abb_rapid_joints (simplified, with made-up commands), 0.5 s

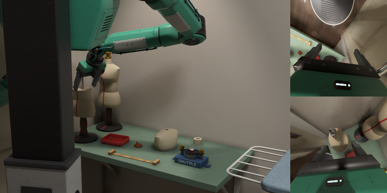R joints 62 19 -97 100 -137 55 38, 524 83 244, 30 40 -86, 81 -59 0, 85. L joints -17 4 -23 129 -4 -111 22, 297 135 198, 0 0 -100, 0 100 0, 110. Torso joints 899. Base. Camera -1189 -468 659, 95 16 -25, 17 -99 1
T_ROB_R: MoveAbsJ [62.5,18.9,-96.7,99.8,-137.5,55.0,38.2], v10, fine, tool0;
T_ROB_R: g_MoveTo 84.7;
T_ROB_L: MoveAbsJ [-17.4,3.5,-23.2,128.6,-4.0,-111.2,21.7], v10, fine, tool0;
T_ROB_L: g_MoveTo 110.0;
Set_torso [899.4];
Set_base [0.0,0.0,0.0];

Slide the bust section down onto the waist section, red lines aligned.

T_ROB_R: MoveAbsJ [60.4,31.4,-94.0,105.1,-126.3,39.2,31.6], v150, fine, tool0;
T_ROB_L: MoveAbsJ [-17.4,3.5,-23.2,128.7,-4.0,-111.3,21.7], v10, fine, tool0;
